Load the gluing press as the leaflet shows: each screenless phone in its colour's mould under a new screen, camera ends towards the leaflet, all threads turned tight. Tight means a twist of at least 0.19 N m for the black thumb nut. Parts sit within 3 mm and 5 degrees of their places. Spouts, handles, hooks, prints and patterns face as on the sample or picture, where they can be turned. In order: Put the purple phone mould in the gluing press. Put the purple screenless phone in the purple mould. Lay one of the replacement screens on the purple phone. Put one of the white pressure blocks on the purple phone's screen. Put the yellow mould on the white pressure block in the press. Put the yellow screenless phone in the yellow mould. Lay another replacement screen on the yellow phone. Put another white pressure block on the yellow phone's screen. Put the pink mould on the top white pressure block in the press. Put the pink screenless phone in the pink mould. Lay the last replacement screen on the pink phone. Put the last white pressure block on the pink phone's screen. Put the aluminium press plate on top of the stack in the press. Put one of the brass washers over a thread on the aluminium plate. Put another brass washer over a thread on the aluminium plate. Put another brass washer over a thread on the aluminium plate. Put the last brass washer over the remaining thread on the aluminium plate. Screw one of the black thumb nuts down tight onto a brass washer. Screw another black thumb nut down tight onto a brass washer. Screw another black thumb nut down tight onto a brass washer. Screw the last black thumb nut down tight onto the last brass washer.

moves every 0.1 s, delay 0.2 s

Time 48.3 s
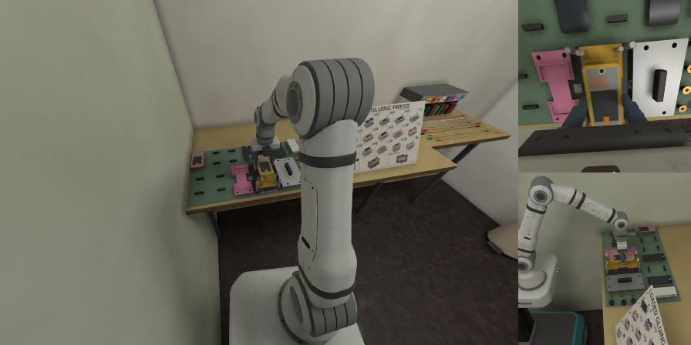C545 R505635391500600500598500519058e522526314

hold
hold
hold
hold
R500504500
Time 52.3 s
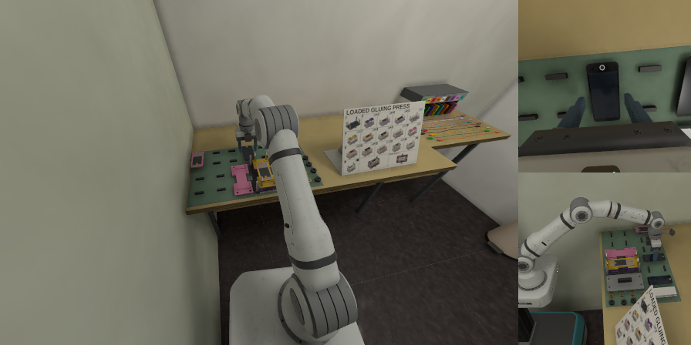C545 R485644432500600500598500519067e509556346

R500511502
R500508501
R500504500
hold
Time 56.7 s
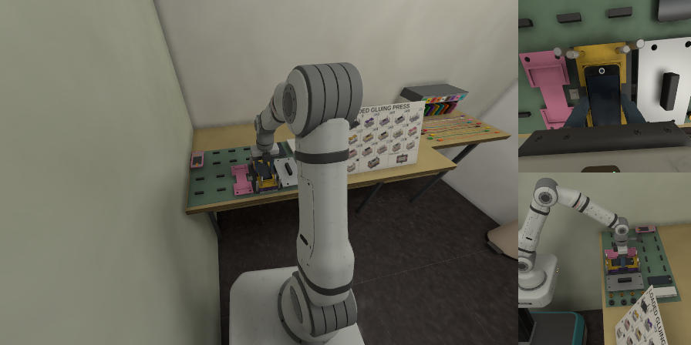C545 R505639391500600500598500519054e521527316

hold
hold
hold
hold
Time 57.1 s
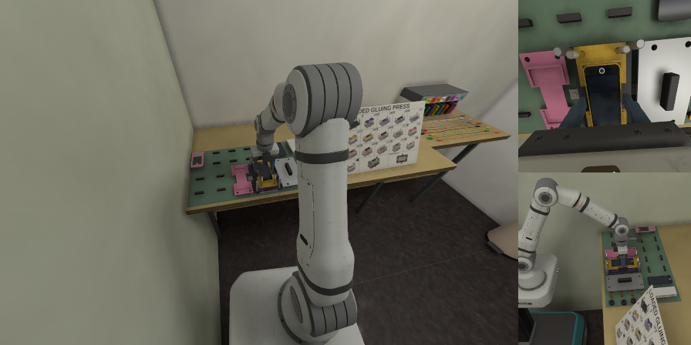C545 R505639391500600500598500519063e521527316

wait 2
R501491501
R503482504
R510473512
R517470521500500500494
R525473531
R529480538
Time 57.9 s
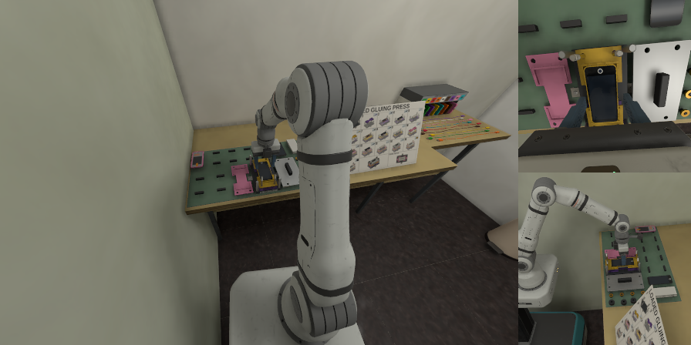C545 R508632394500600500598500519063e523526315

R532488542
R533493543
R533497543
R533499543
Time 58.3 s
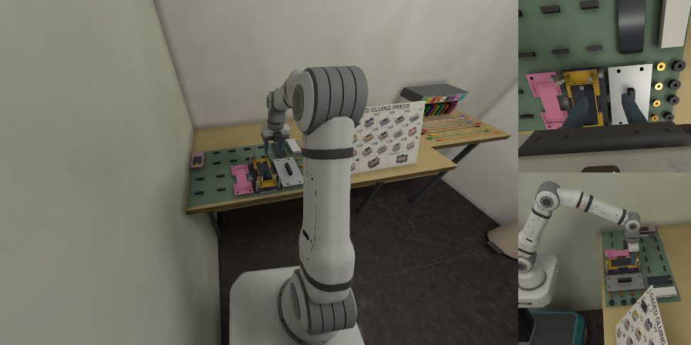C545 R520624409500600499598500519057e527532325

R533503543
R533506543
R532511542
R530516540
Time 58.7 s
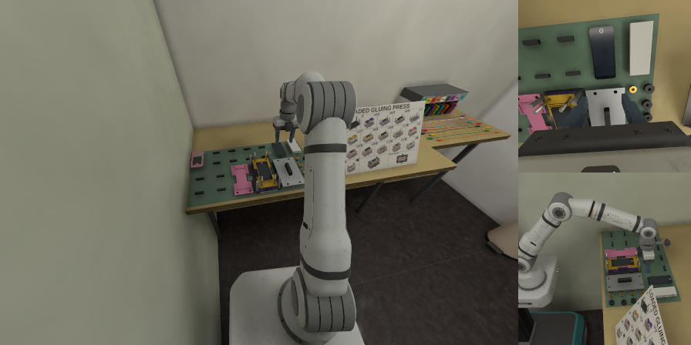C545 R533624427500600499598500519057e533544339

R526525534
R521531527
R513530517
R506523508
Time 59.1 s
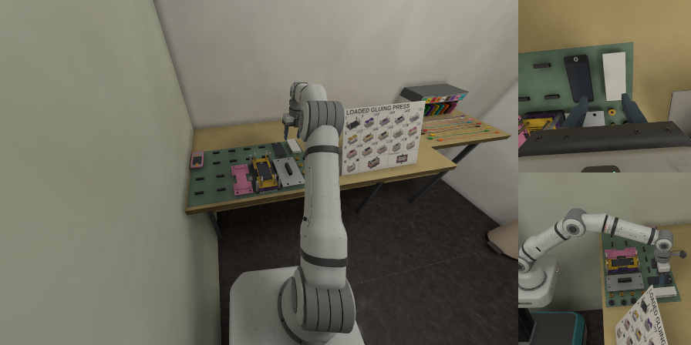C545 R545632441500600499598500519057e538560352

R501512501
R500504500
hold
hold
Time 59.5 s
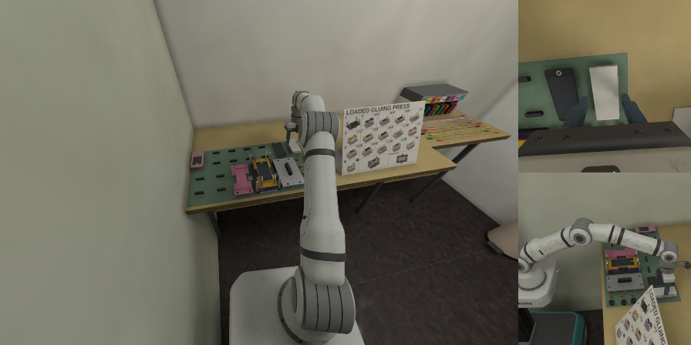C545 R547641445500600499598500519057e539564354

R501506499
R502511500
R502513500
R501509500
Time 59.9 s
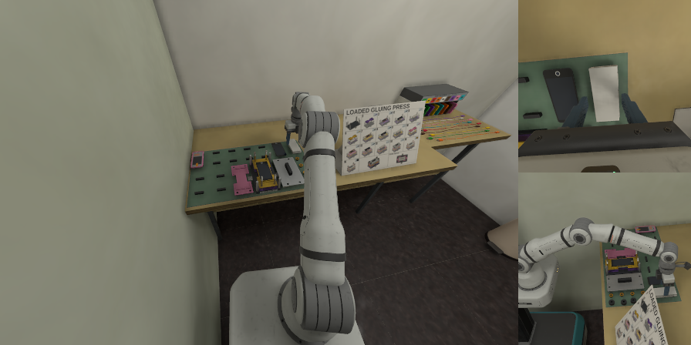C545 R548643445500600499598500519057e539564354

R500505499
hold
hold
hold
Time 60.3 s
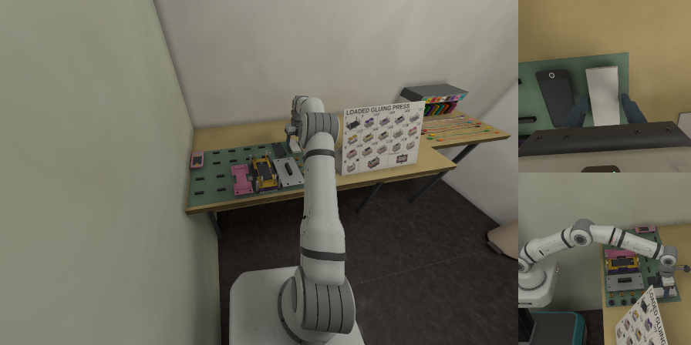C545 R548645445500600499598500519057e539565355

R500500500500500500483
hold
hold
hold
hold
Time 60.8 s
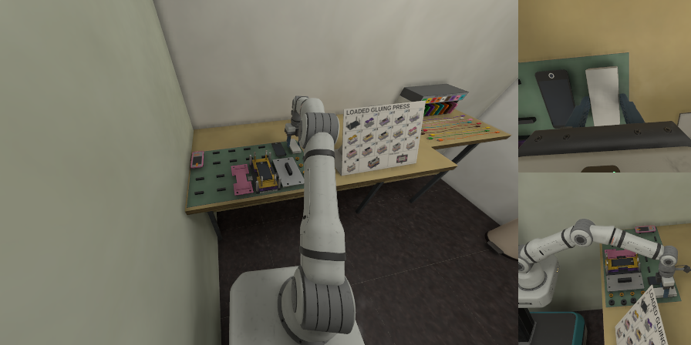C545 R548645445500600499598500519047e539565355

hold
R500498500
R499491499
R498481498
R494469493
R490462486
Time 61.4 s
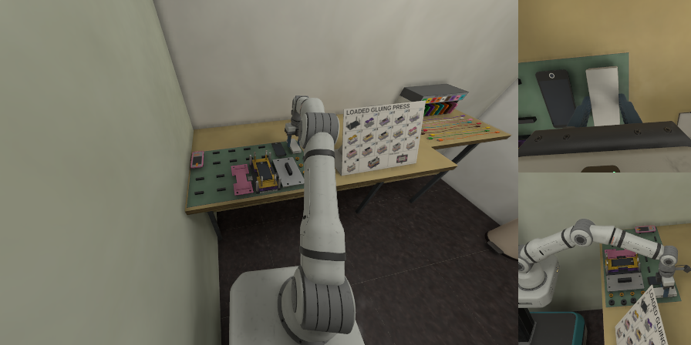C545 R548644444500600499598500519047e539564354

R482461476
R476467468
R471476462
R469484459
